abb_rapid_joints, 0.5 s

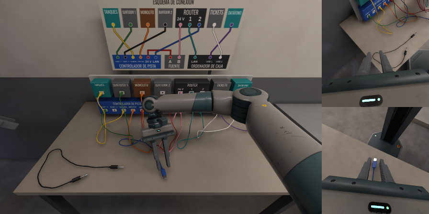R joints 87 10 -99 90 118 -97 -119, 449 -10 62, -54 -18 -82, -31 95 0, 30. L joints 53 99 -43 107 113 -66 -27, 504 554 246, 47 -33 -82, -57 -82 0, 30. Torso joints 646. Base. Head 0 36. Camera 139 1 588, 81 0 -59, 0 -100 0
T_ROB_R: MoveAbsJ [87.0,10.4,-99.4,89.5,117.5,-97.3,-119.1], vmax, fine, tool0;
T_ROB_R: g_MoveTo 29.9;
T_ROB_L: MoveAbsJ [53.0,99.0,-43.4,106.6,113.1,-66.2,-26.5], vmax, fine, tool0;
T_ROB_L: g_MoveTo 29.5;
Set_torso [646.5];
Set_base [0.0,0.0,0.0];
Set_head [-0.1,36.0];

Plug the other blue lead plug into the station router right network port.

T_ROB_R: MoveAbsJ [83.2,9.5,-101.6,86.9,114.0,-95.2,-121.9], vmax, fine, tool0;
T_ROB_L: MoveAbsJ [52.9,99.0,-43.6,106.7,113.1,-66.0,-26.6], vmax, fine, tool0;
Set_torso [647.8];
Set_base [0.1,0.0,0.0];
